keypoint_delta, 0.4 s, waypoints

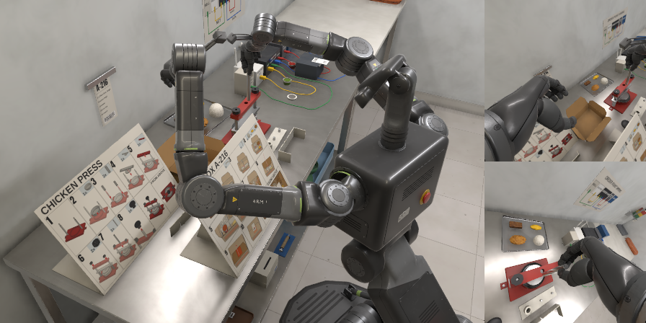R 22 733 1377, 1 100 0, -32 0 95, 5, tips 15 35 124, 24 54 125, 6 56 125, -10 42 56, -22 41 51. L -141 590 1026, 18 91 36, 65 17 -74, 50, tips 15 -14 124, 21 -79 126, 4 -79 125, -12 -80 122, -28 -81 109. Base. Camera 1031, 0 64 77, 100 0 0

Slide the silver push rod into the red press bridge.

R492509507497500508500500498t501512496i498496498m500493497r500500500l501499501 L501499500497500503502502496t500500500i500500500m500500500r500500500l500500500 B500500500
